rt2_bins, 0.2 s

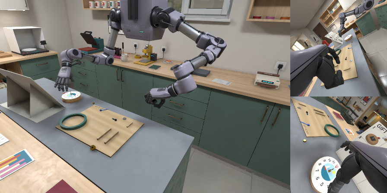R 497 -257 983, 0 0 -100, 75 67 -1, 96, tips 15 -34 109, 28 126 110, 5 127 111, -18 127 108, -44 121 88. L 379 381 1023, 14 -31 -94, -40 85 -34, 10, tips 15 -29 108, 22 -64 109, 5 -44 74, -11 -40 66, -27 -38 59. Base. Camera 976 811 1453, -70 -55 -46, -63 78 2

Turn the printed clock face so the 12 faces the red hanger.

0 128 128 127 127 127 188 0 128 128 128 128 128 128 128 128 128 128 128 128 128 128 128 128 128 128 128 128 128 229 128 128 128 128 128 128 128 128 128 128 128 128 128 128 128 128 128 128
